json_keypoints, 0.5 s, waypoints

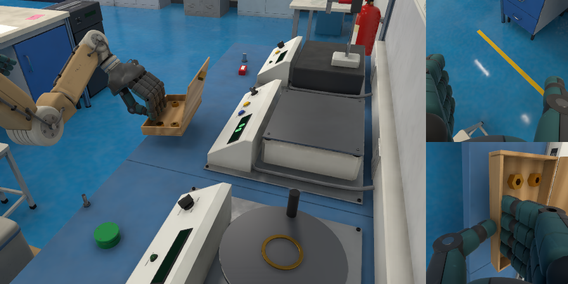R 529 -400 878, 7 -64 -77, 9 -76 64, 1, tips 0 -14 178, 43 12 183, 14 12 183, -14 12 183, -43 12 183. L 576 297 871, 60 -42 -68, -63 -77 -8, 156, tips 0 97 180, 43 -93 183, 14 -93 183, -14 -93 183, -43 -93 183. Camera -297 -936 1426, 76 30 -58, 35 -94 -2
{"right": {"points": [521.0, -323.7, 970.2, 528.4, -392.1, 871.3, 530.2, -407.9, 884.5], "thumb": [0.0, -14.2, 177.6], "index": [42.7, 12.2, 183.1], "middle": [14.2, 12.2, 183.1], "ring": [-14.2, 12.2, 183.1], "little": [-42.7, 12.2, 183.1]}, "left": {"points": [504.3, 347.7, 953.3, 520.0, 229.5, 864.0, 632.0, 365.0, 878.6], "thumb": [0.0, 96.6, 180.2], "index": [42.7, -93.4, 183.4], "middle": [14.2, -93.4, 183.4], "ring": [-14.2, -93.4, 183.4], "little": [-42.7, -93.4, 183.4]}}

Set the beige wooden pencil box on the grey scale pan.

{"right": {"points": [563.0, -488.7, 1052.0, 561.1, -558.3, 953.7, 560.7, -573.6, 966.6], "thumb": [0.0, 6.7, 167.6], "index": [42.7, 1.9, 178.7], "middle": [14.2, 1.9, 178.7], "ring": [-14.2, 1.9, 178.7], "little": [-42.7, 1.9, 178.7]}, "left": {"points": [504.4, 346.8, 953.3, 520.2, 228.6, 864.0, 632.1, 364.2, 878.7]}}
